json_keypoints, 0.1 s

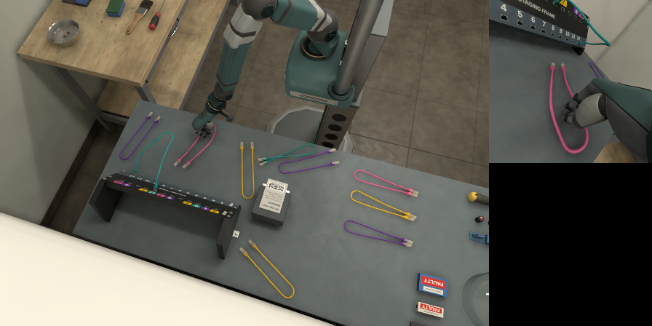R 411 392 856, -9 13 -99, 83 56 0, 0, tips 14 42 124, 21 49 125, 7 44 69. Base. Camera 13 930 2090, 16 -35 -93, -95 -29 -5
{"arm": {"points": [421.3, 376.9, 974.8, 402.5, 386.5, 856.3, 419.1, 397.7, 856.2], "thumb": [14.5, 41.5, 123.9], "index": [20.6, 49.3, 125.1], "middle": [6.5, 43.6, 68.5]}, "base": [0.0, 0.0, 0.000]}

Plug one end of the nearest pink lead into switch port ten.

{"arm": {"points": [434.5, 376.6, 981.2, 415.9, 386.5, 862.6, 432.7, 397.5, 862.6], "thumb": [16.5, 54.7, 119.2], "index": [20.0, 37.1, 119.5], "middle": [6.5, 43.6, 66.2]}, "base": [0.0, 0.0, 0.001]}
